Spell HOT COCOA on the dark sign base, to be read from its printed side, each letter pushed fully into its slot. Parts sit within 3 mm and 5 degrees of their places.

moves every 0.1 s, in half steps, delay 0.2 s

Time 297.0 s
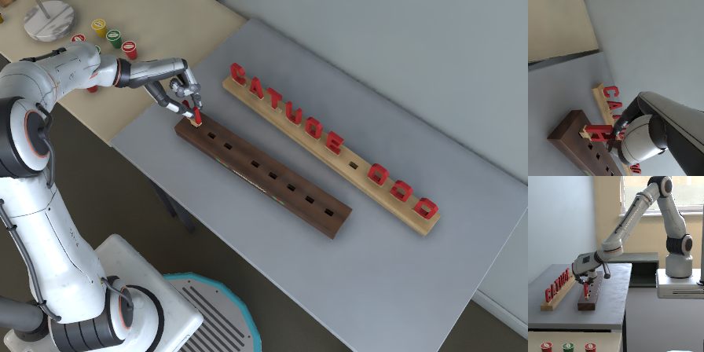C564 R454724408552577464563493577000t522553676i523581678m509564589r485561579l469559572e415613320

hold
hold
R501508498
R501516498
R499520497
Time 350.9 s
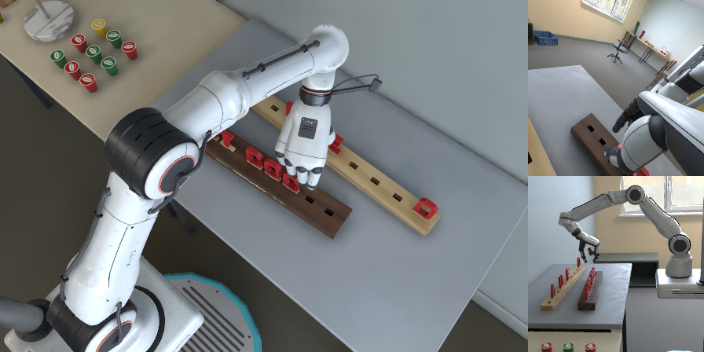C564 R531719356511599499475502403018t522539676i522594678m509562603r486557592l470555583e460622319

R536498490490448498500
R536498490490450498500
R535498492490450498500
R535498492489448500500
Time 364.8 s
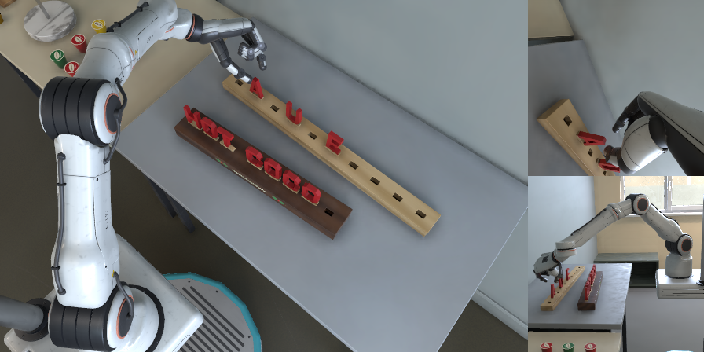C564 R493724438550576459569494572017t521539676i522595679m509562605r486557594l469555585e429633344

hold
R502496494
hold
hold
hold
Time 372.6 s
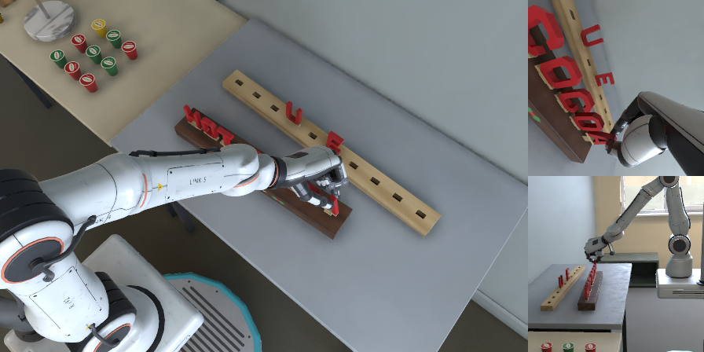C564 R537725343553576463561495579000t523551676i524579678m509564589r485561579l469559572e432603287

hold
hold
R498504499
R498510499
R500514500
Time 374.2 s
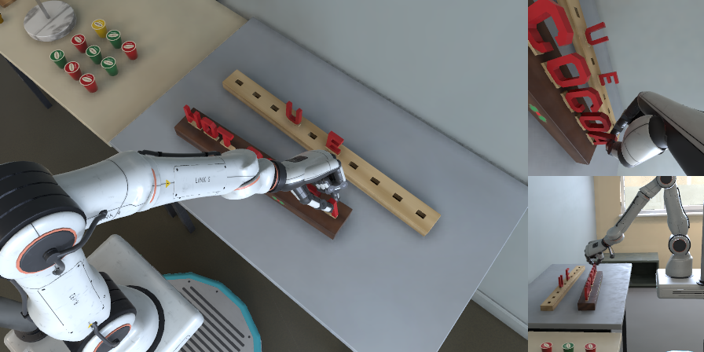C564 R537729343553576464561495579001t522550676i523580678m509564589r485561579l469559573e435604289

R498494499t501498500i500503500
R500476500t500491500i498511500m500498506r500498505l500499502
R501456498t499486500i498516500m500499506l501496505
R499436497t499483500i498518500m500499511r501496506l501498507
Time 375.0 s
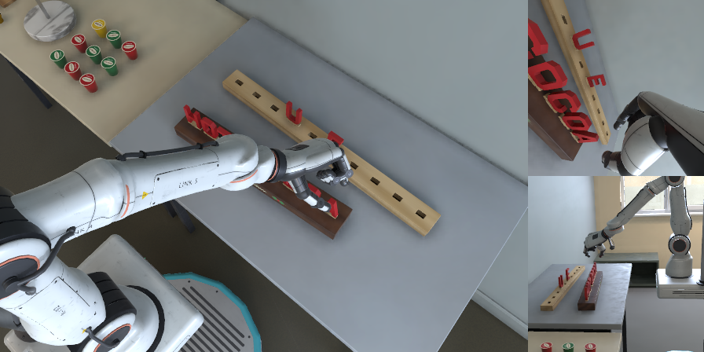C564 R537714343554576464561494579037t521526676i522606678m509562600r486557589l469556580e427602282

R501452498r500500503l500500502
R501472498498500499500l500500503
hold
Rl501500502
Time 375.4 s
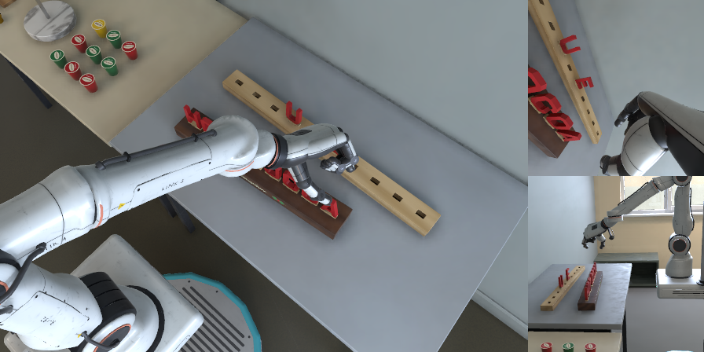C564 R537702343554576464561495579045t521521676i521612678m509562605r486557593l469556582e421602276

hold
hold
hold
hold
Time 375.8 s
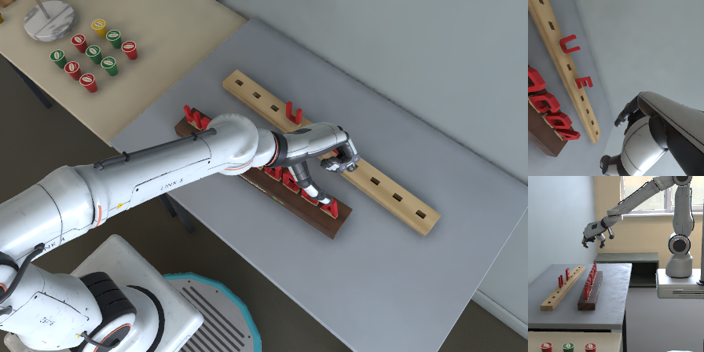C564 R537701343554576463561495579045t521521676i521612678m509562605r486557594l470556584e420602276

hold
hold
hold
hold
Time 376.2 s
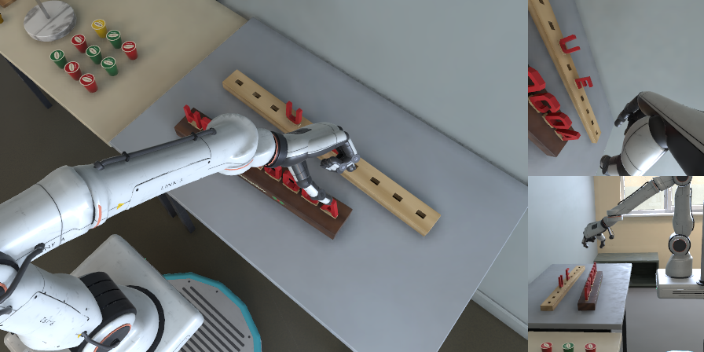C564 R537701343554576463561495579045t521521676i521612678m509562605r486557594l470556584e420602276

hold
hold
hold
hold
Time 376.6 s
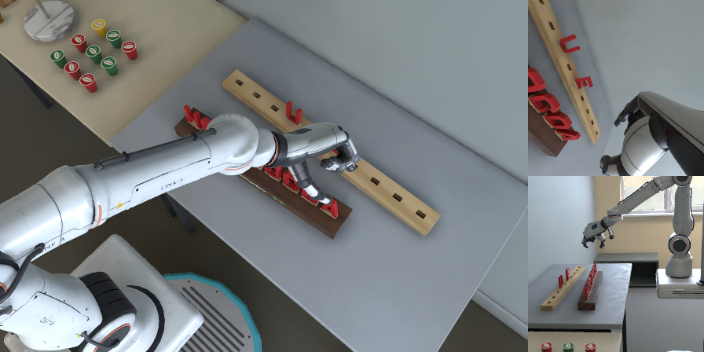C564 R537701343554576463561495579045t521521676i521612678m509562605r486557594l470556584e420602276

done
